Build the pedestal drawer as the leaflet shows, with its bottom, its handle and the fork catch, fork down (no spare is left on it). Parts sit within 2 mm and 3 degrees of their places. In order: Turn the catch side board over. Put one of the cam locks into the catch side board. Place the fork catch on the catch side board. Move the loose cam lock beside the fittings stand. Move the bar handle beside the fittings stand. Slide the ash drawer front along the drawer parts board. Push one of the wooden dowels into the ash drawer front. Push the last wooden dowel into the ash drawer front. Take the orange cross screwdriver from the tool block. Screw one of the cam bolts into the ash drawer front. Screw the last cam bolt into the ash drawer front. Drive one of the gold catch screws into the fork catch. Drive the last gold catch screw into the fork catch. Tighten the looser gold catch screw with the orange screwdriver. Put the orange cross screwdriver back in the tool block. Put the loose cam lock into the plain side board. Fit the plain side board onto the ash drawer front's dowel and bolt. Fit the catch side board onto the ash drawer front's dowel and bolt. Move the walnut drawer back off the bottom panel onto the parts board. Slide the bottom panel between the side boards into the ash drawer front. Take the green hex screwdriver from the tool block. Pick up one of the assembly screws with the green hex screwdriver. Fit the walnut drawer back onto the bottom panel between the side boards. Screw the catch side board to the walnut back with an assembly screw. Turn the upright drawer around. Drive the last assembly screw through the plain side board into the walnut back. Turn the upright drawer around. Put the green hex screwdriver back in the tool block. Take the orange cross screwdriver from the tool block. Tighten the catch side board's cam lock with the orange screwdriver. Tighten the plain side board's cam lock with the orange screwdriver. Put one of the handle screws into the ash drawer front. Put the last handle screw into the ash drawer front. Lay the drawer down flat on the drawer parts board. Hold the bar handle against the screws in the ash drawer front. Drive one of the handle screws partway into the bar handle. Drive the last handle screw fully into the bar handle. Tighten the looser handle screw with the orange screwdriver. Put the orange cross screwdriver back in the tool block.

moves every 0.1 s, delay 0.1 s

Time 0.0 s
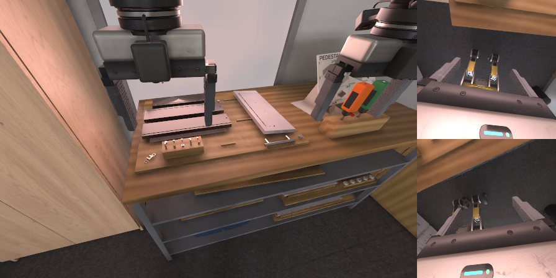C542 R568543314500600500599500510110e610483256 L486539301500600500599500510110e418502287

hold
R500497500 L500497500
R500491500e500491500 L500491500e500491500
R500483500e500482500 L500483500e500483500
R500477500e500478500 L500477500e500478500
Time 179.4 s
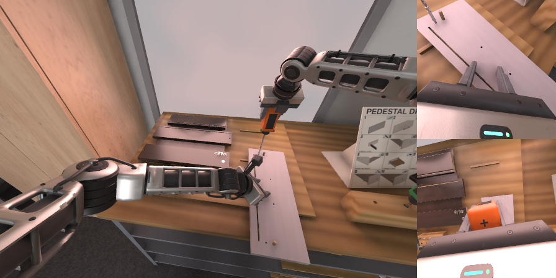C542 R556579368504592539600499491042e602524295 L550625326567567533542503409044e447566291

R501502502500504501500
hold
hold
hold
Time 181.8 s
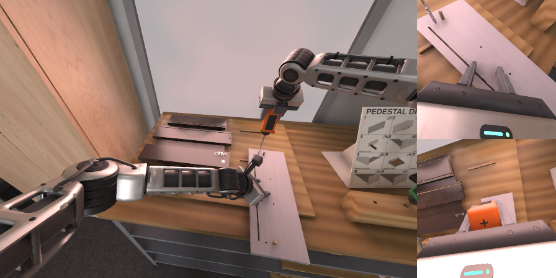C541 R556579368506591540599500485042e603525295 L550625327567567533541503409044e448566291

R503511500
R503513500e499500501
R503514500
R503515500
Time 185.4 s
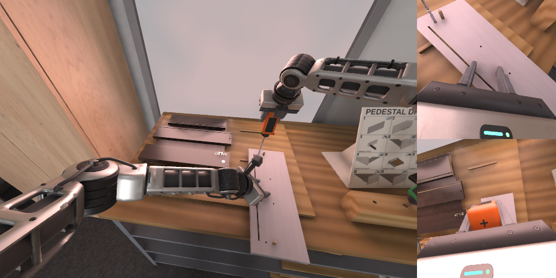C541 R556581368505590543599501487042e604525294 L550625327567567533542503409044e448566292

R506526499
R506526499
hold
hold
hold
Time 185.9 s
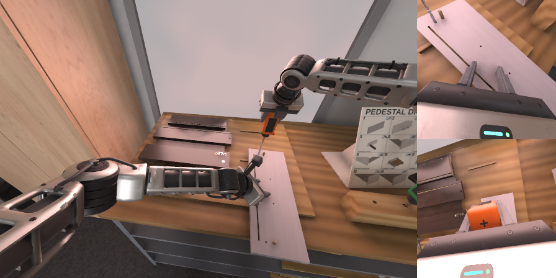C541 R556581368505590543599501487042e605525294 L550625327567567533542503409044e448566292

R505525500
R505523501
R504519502
R503514503
R502509503
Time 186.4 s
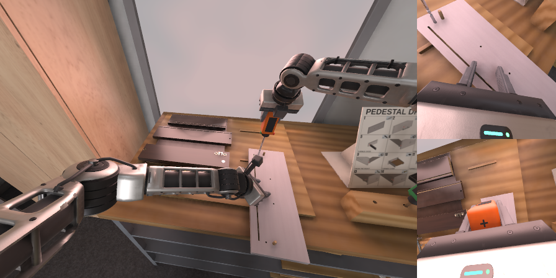C541 R556581368505591542599501486042e604525294 L550625327567567533541503409044e448566292

R502503504 L495518500
R501494504 L495512499
R501484503 L495503498
R500480502 L498489498
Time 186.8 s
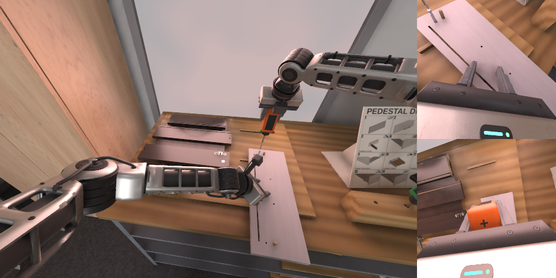C542 R556579368506592539599500484042e602524294 L549625326566568532542502409044e447565291

R499482500 L501476499
R499490499 L501474499
L500483499
L500492500
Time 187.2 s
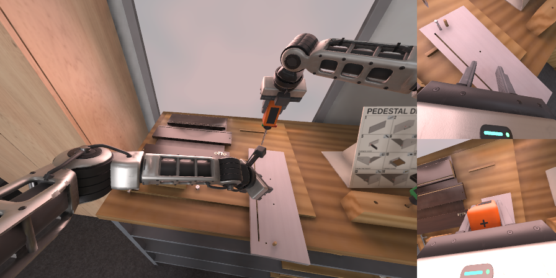C542 R556573368507592539599500484042e602522294 L549616325565570531542500409044e446560293

hold
hold
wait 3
R500500498 L500502499
hold
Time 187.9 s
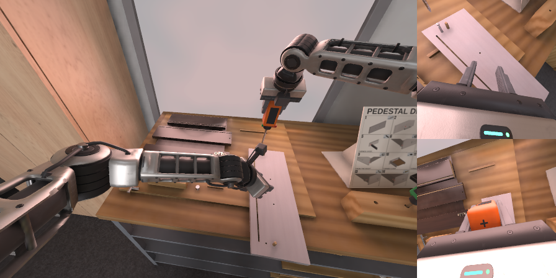C542 R556574368507592539599500484042e602522294 L549615325565570530542500409044e446559294

hold
hold
B500500495
B500500482
B500500464
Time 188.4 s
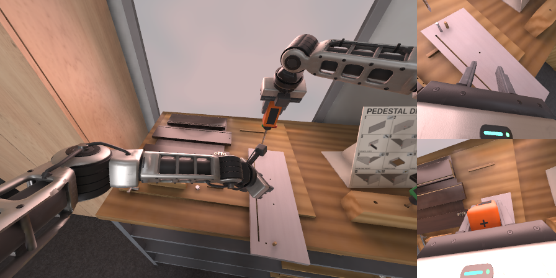C542 R556574367507592539599499484042e602522294 L550615325565570530542500409044e446559294

R502499499 B500500449
L502500499 B500500442
B500500443
B500500451
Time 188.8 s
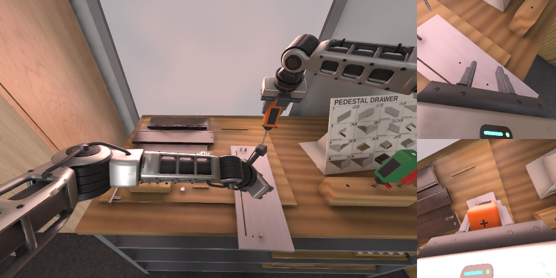C542 R556574367507592539599500484042e602522294 L550616325565570530542500409044e446559294

B500500465
L499501500 B500500483
R498500500
L498500501
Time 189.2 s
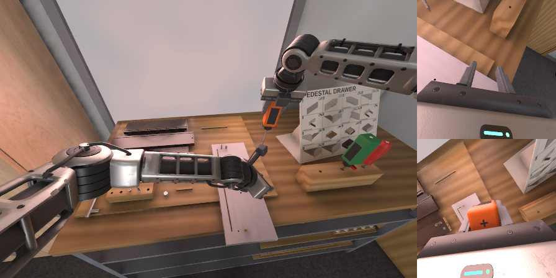C542 R556574367506592539599500484042e602522294 L550616325565570530542500409044e446559294

R499499500
hold
hold
hold
R492498497500497500500 L492498499499498500500
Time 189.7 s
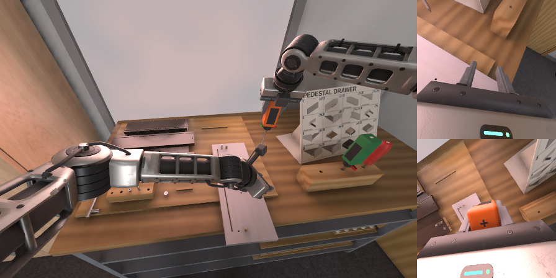C542 R556574367507592539599500484042e602522294 L549616325565570530542500409044e446559294

R482498493500494499500 L482495498499496501500
R467497488500490499500 L467491497498494502500
R456496484500486499500 L456488496497491502500
R451496482499484499500e482494511 L450486495496490502500
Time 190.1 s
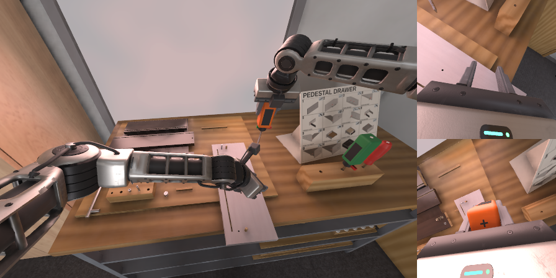C542 R548573365504592539600499493042e600522295 L541613324562572532547499412044e438558294

R450496481499484499500e479494512 L449486494496490502500
R449495481500483499500e478496512 L448487494496489502500
R449496481500483499500e476497512 L448486494495489502500
R449496481499483500500e473496512 L448486494495489503500
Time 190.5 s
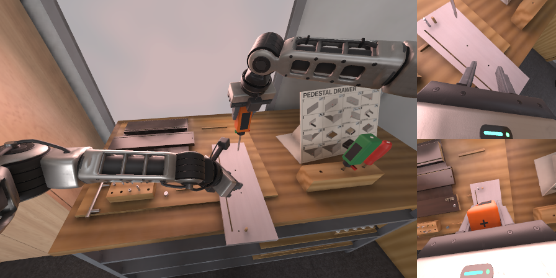C542 R526571357496592538598497518042e591520301 L519607322554575538561496421044e419554290

R448496481499483500500e471496511 L447486494496489503500
R449495481500483500500e470496510 L447486494496489502500
R449496481500483500500e468496509 L448486494495489502500
R449495481499483500500 L448486495495489503500
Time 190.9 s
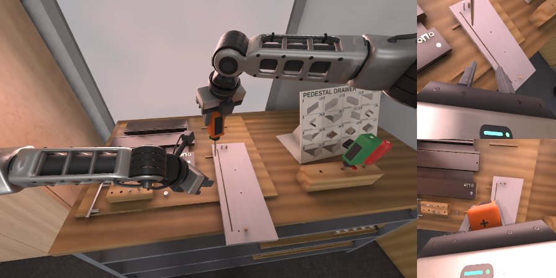C542 R503570348487593535590496543042e579518305 L496601319545579541573493433044e401548282

R449496481499483500500 L448486494495490503500
R450496480499483500500 L447486493496490503500
R450496480499483500500 L447486494496489503500
R449495480499483500500 L448488493496489502500
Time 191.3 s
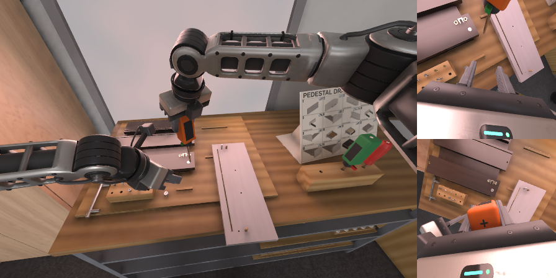C542 R480569340479593529576497565042e563518309 L473594316535584542584492446044e386541268

R449496481500483501500e461499498 L448490492496489502500
R449496480499483501500 L448496489495489503500
R452496480499484501500 L449501487495490503500
R458499483499486501500 L449506485496490502500
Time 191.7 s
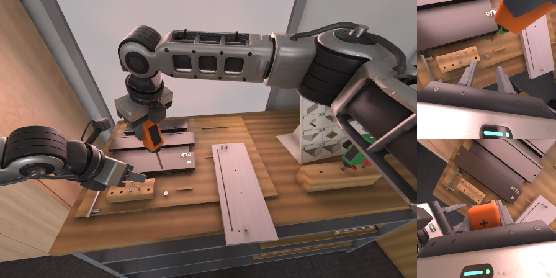C542 R455567330471594520554499584042e540519307 L447590312524588541593492463044e375535245

R467503487500489501500 L449509483496489502500
R480510492500493501500 L449510483496489503500
R492514497 L449510484496489503500
R499513500 L449510483496489503500
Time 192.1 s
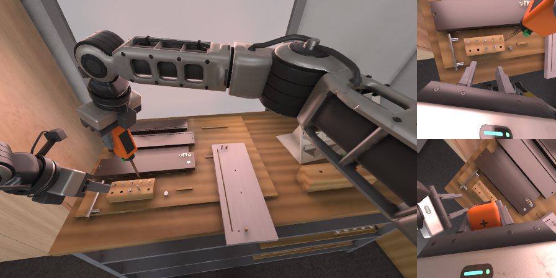C542 R443570325467593515541500591042e532523305 L424594305514591539598494479044e372533226

R501508500 L449510483496489503500
R501504499 L449510482495489503500
L449509483495490502500
L450509483496490502500e504498477
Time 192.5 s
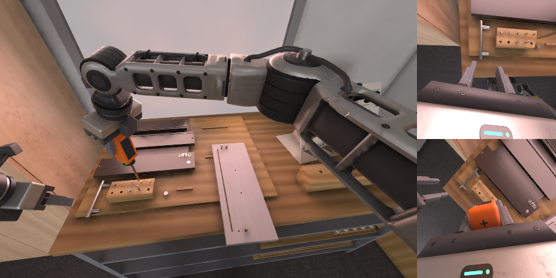C542 R442574325467593515541500591042e532525305 L404598298506593535600496494044e372531215

Re499497500 L454508484497490503500e503499481
L465506488497492502500e503500488
L478504492498495501500
L489503496
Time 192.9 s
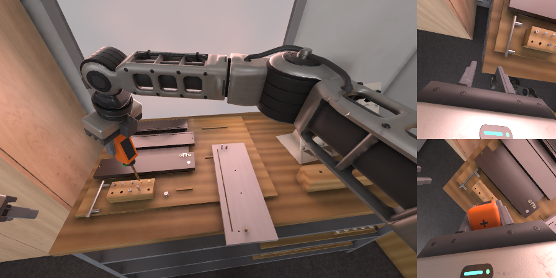C542 R442574325467593515541500591042e532524306 L384602291498595530600499509044e374530206

hold
hold
hold
hold
R500499500
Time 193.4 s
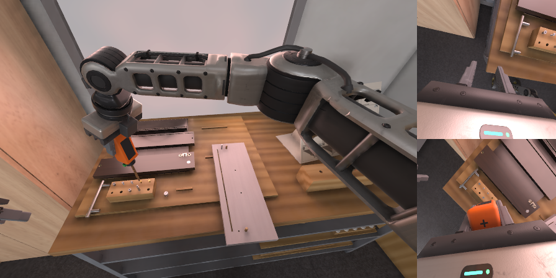C542 R443574325467593515541500591042e532524305 L382602290497596530600500510044e374530205

R500498500 L501499500
hold
R500498500
L500499500
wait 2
R499500499
